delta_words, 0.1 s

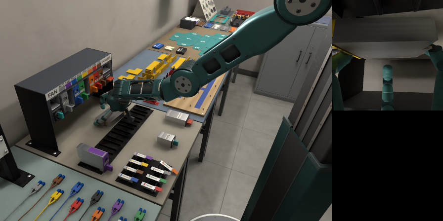R -231 636 897, -68 62 39, -70 -40 -60, 86, tips 0 -73 153, 68 39 153, 2 -1 144. Base. Camera 684, 4 58 82, 100 -7 0

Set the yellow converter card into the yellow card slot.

R left 1 down 1 tipaway 0 open 1t500500500i500500500m500500501 B500500500
